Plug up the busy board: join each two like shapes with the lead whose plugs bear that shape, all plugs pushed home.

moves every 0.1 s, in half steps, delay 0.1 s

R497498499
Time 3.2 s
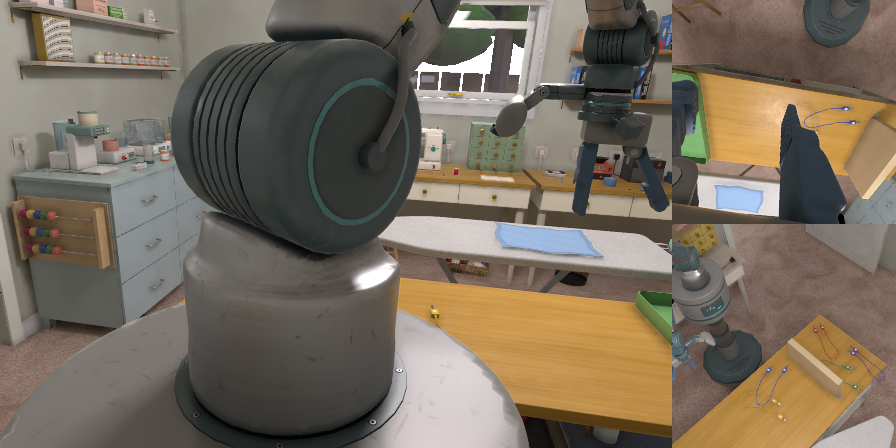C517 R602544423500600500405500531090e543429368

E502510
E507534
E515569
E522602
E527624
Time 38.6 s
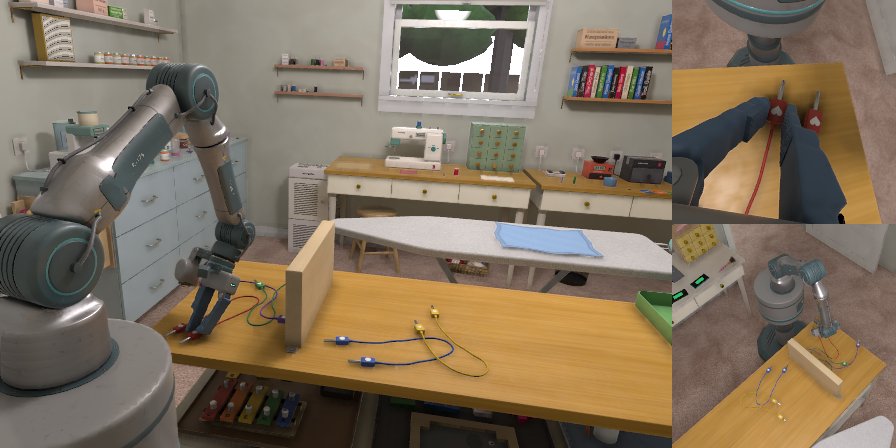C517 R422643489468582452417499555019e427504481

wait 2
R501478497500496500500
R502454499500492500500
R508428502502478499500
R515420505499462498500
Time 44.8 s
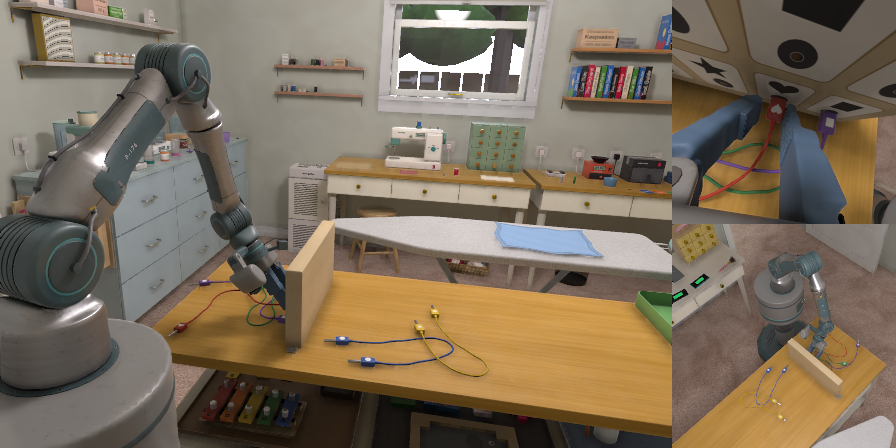C517 R478634507556582488480500402029e425496475

R482474500500500502500
R471458508501500504500
R458440523502500510500
R444426536503500516500
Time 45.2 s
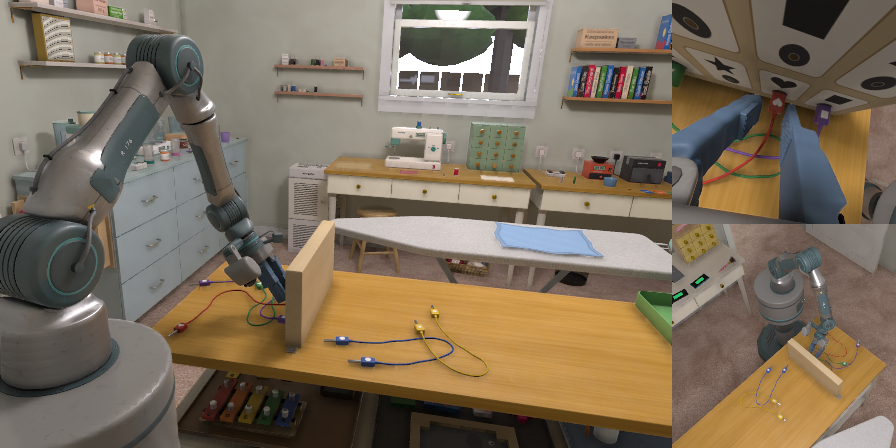C517 R473627509554584489480500402029e420490471

R431416551504500520500
R420412559504500522500
R416412566505500524500
R418412568505500524500
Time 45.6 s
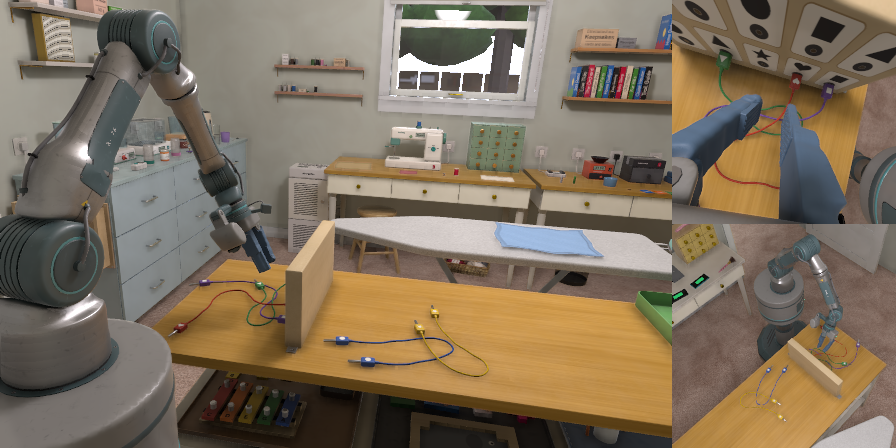C517 R458610521542591491480500402029e412482463

R425420562505500524500
R436432554504500522500
R451450539504500518500
R465466528503500514500
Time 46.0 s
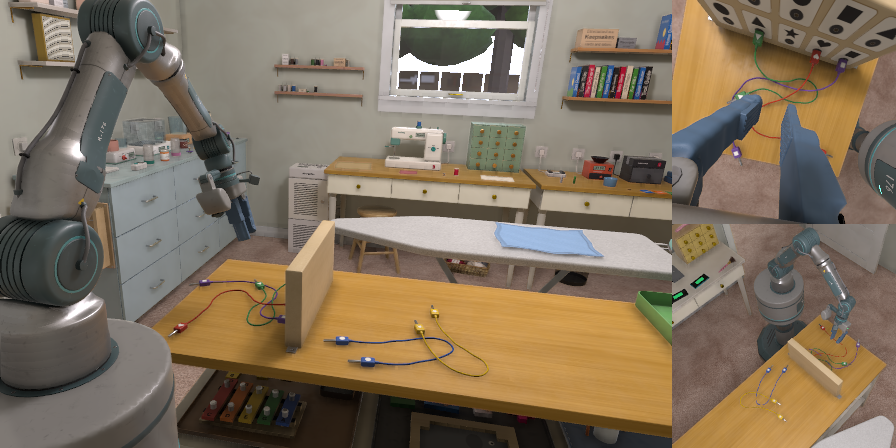C517 R445596532529596494480500402029e409479460

R480480514502500510500
R491488506
R496492499
hold
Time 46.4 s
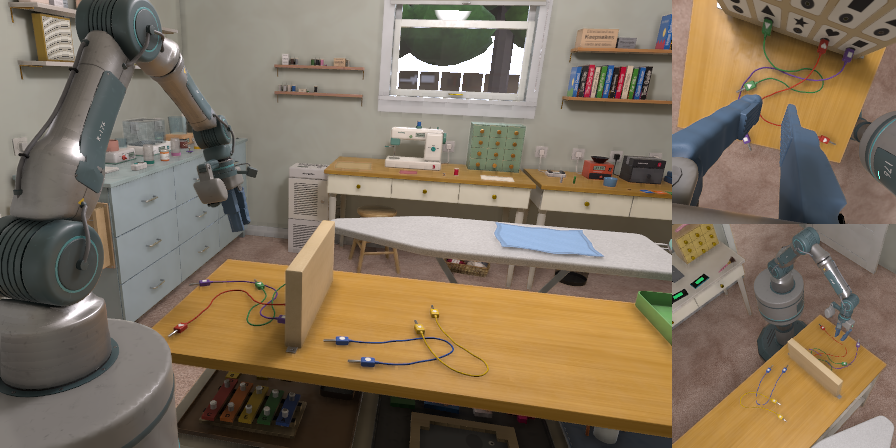C517 R442594535524597495480500402029e408479460

hold
R500498498
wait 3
R490504502500496508500
R482514510495490517500
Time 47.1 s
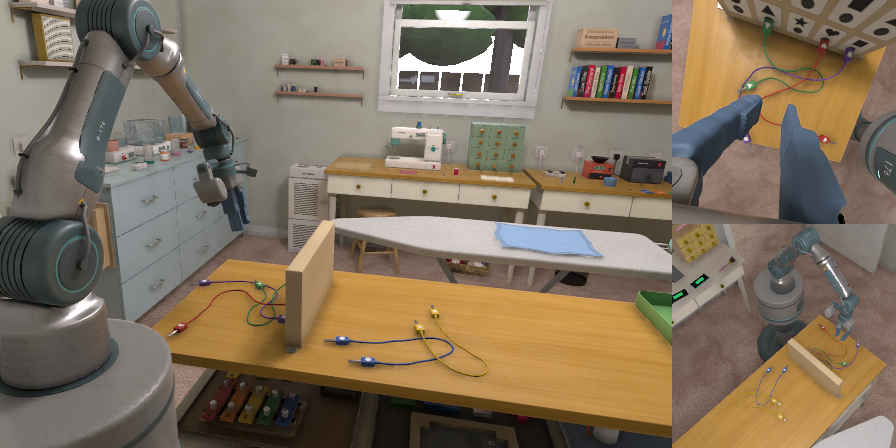C517 R442594535524597495480500402029e409479460

R467532521493480528500
R452548530492474538500
R437564542492470545500
R429572549494466551500
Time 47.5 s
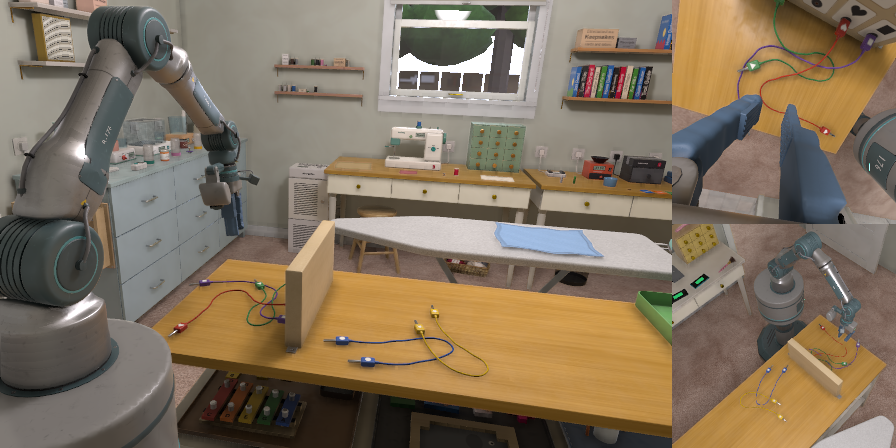C517 R435602540504600492495492400029e413487469

R423580553497464552500
R426580551500466554500
R433576543501470548500
R447568536503474543500
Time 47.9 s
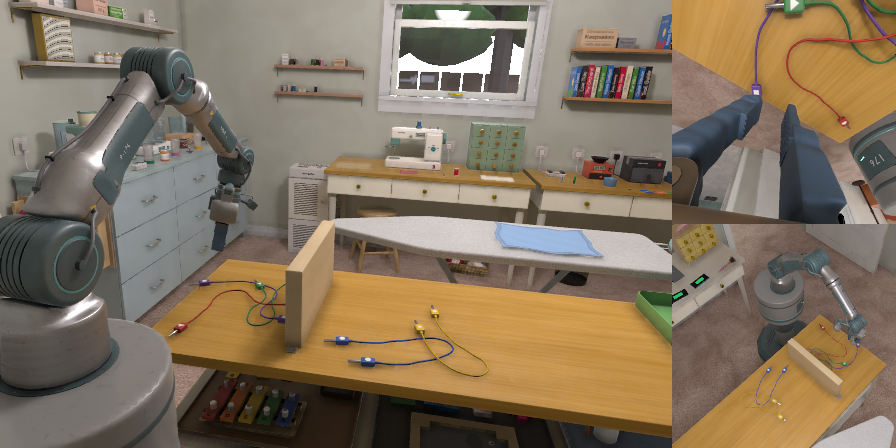C517 R420618551471595486522492403029e418505485

R464554523505482532500
R478540510506488523500
R489522503504494512500
R496512499
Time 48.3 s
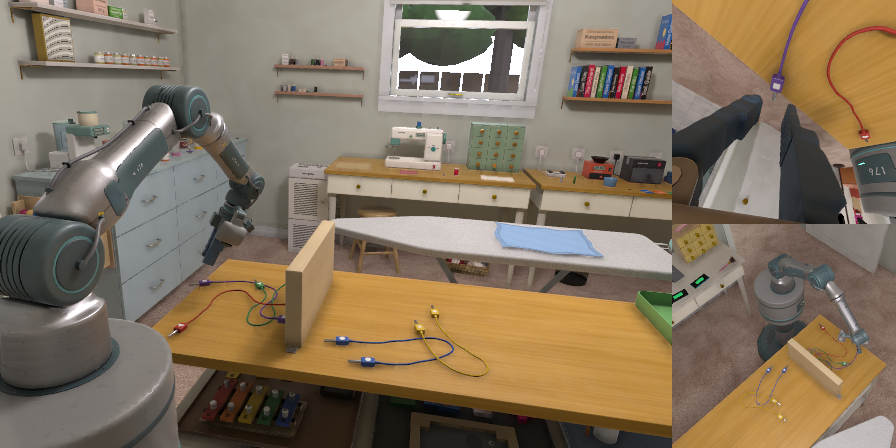C517 R414628555455588483535500406029e421517491

hold
R499500497500502500500
hold
hold
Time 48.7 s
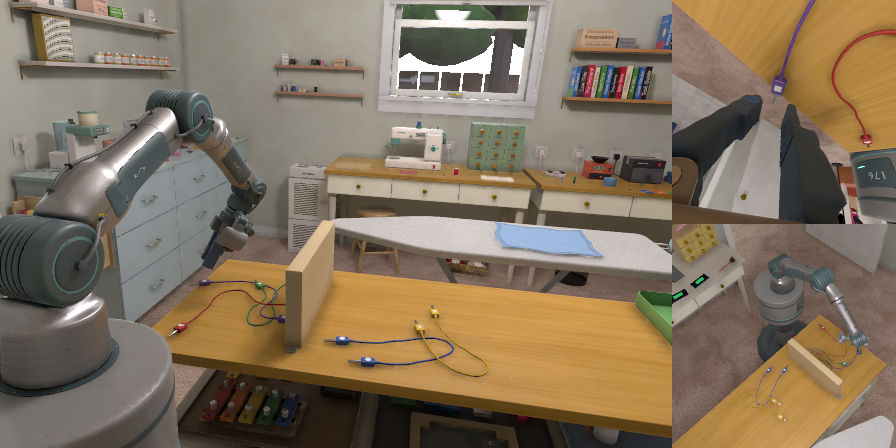C517 R414630555454587483535500406029e421517491

hold
R496512499
R494530500500498500500
R494548500
R494552500
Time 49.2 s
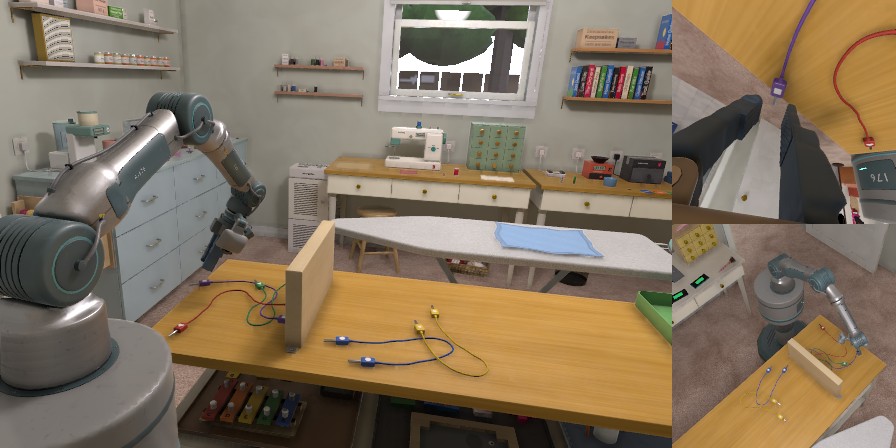C517 R413634556454587483535500406029e421521493

R496546499
R498534499
R497520501
R497508503
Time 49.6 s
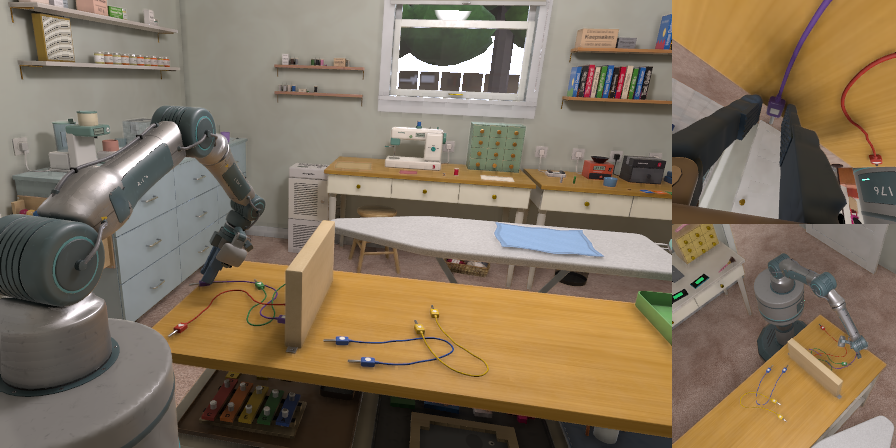C517 R413643556454587483535500406029e422527495

R497500503
R497498501
hold
hold
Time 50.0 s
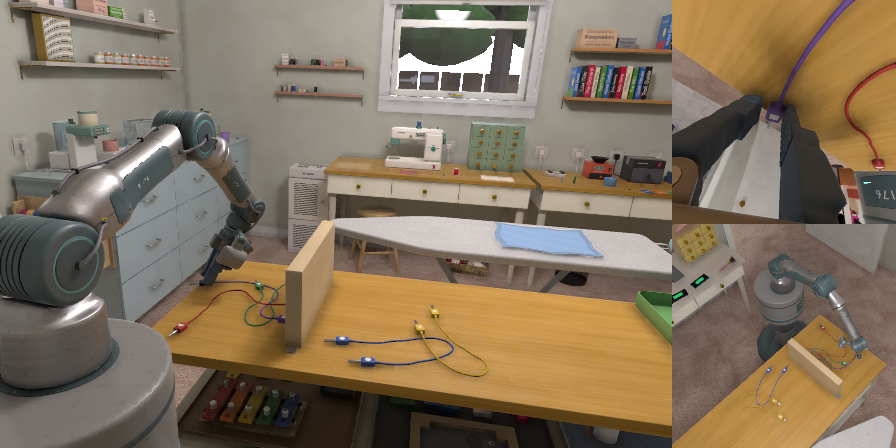C517 R412644557454587483535500406029e421528496

R499498497500500500472
hold
hold
hold
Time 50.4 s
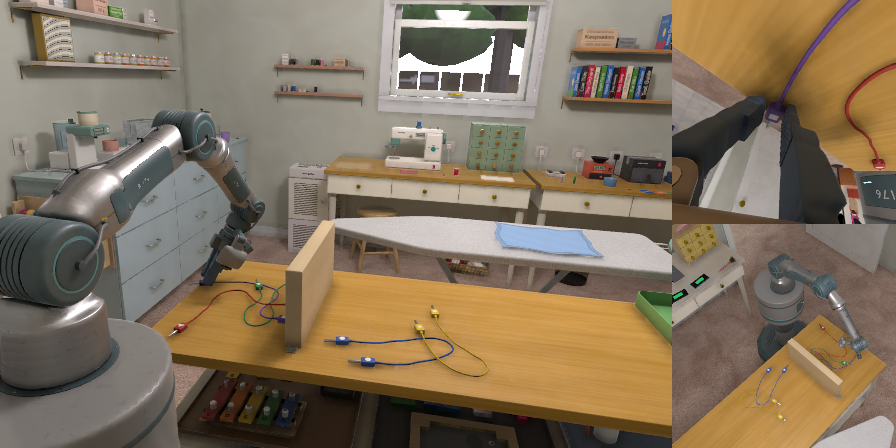C517 R412644557454587483535500406020e421528496

hold
hold
R499498497500500500513
hold
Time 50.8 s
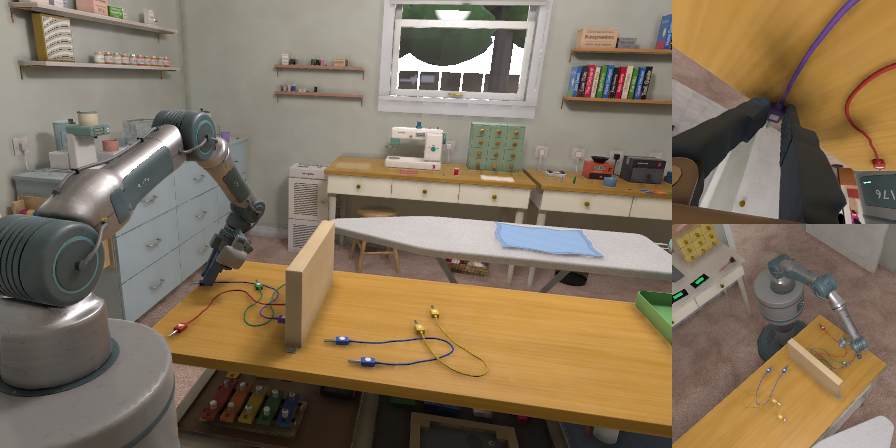C517 R412644557454587483535500406019e421528496

hold
hold
R499496497500502500500
R498494493500508500500
R498494493500512500500
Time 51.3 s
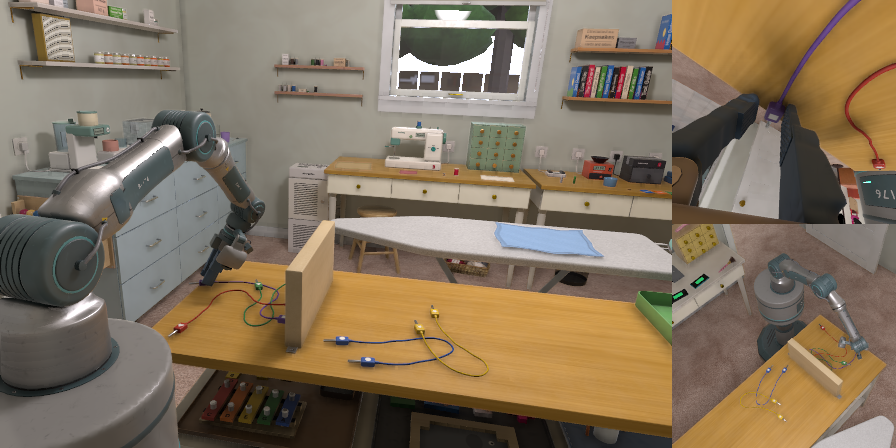C517 R412644557454587483534500406032e422527496

R498496495502512501500
R497498503501510503500
R496500507
R496500507
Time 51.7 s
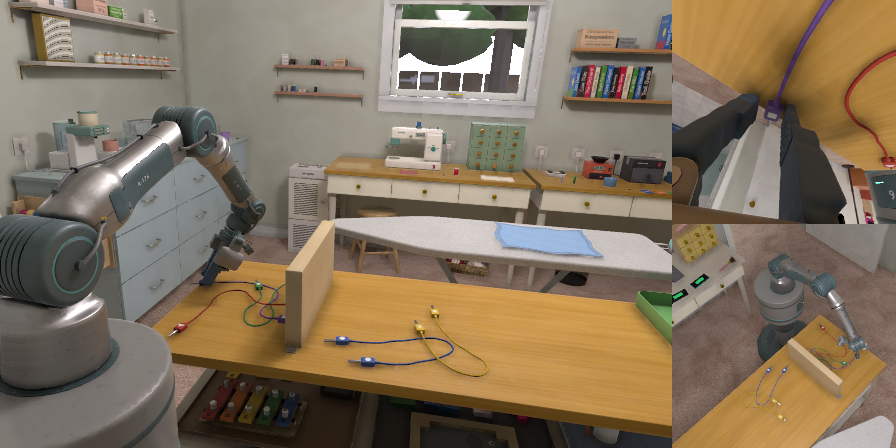C517 R412644557452586487527501404032e422526495

hold
hold
hold
R499498498500500500468
hold
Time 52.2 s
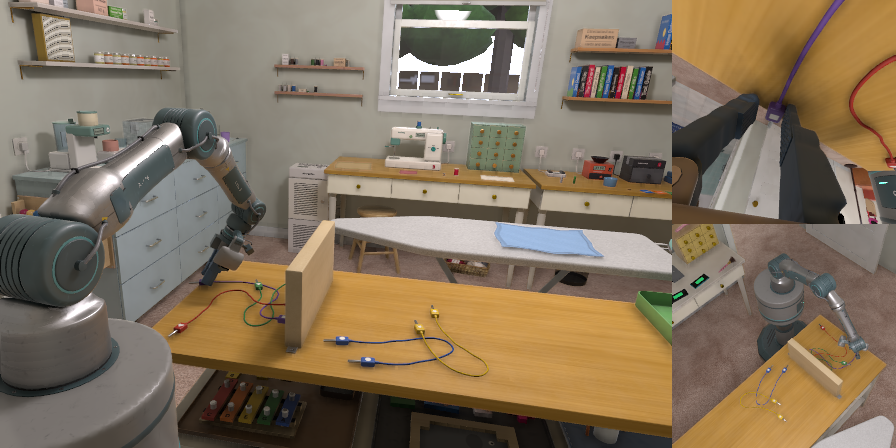C517 R412644557452586487527500404032e422527495

hold
hold
hold
hold
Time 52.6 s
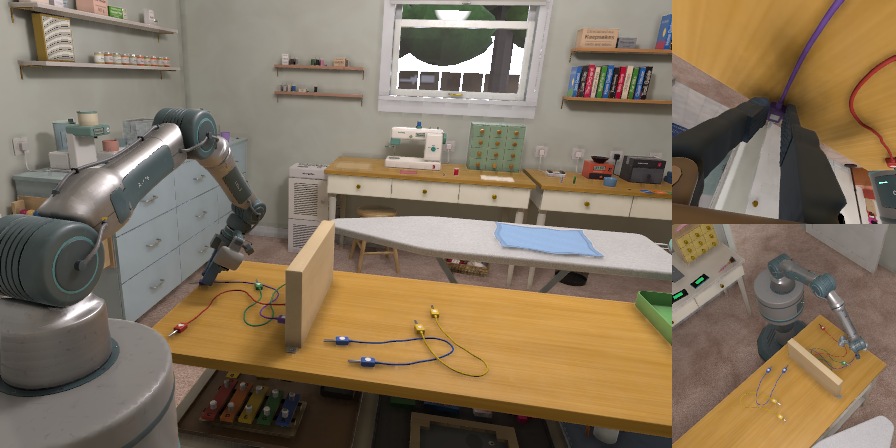C517 R412644557452586487527500404019e422527495

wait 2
R499476498
R499450498499502498500
R502416494495510495500
R505396491489522489500
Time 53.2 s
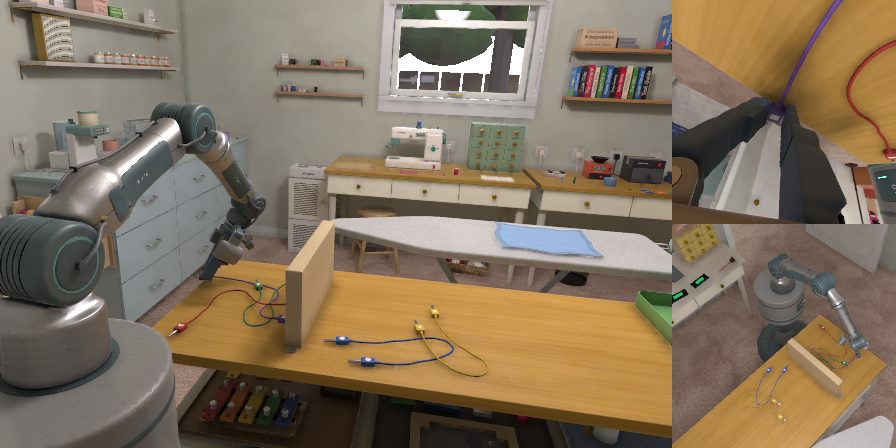C517 R412636557453587487524499403019e421520493

R511386488483536484500
R515390482478546478500
R520408478476552476500
R521428478477554475500
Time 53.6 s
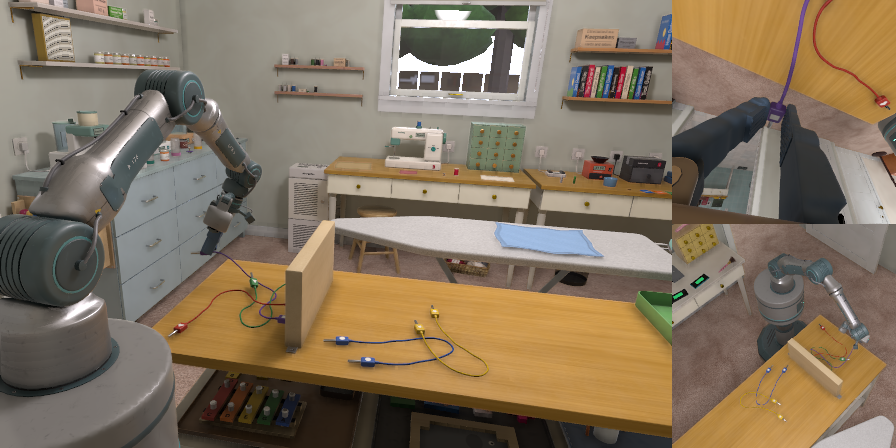C517 R415614554462592488493484402019e418504484

R523448475481556476500
R524460473482556476500
R526468472483556476500
R525474474483556475500
